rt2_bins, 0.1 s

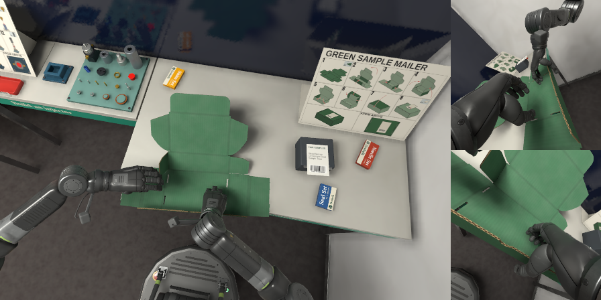R 419 -64 820, -11 -1 -99, 99 9 -11, 74, tips 15 9 125, 22 104 123, 4 91 123, -13 88 122, -28 90 109. L 437 128 913, 12 -38 -92, -26 88 -40, 40, tips 15 -19 124, 21 -74 125, 4 -74 125, -12 -75 121, -28 -77 109. Base. Camera 328 -133 1715, 33 6 -94, 18 -98 0

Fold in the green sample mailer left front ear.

0 128 128 128 128 128 128 109 128 129 128 128 128 128 129 127 128 128 127 128 128 128 128 122 134 128 119 125 129 130 128 129 128 128 127 128 128 127 128 128 127 128 128 127 128 128 128 128
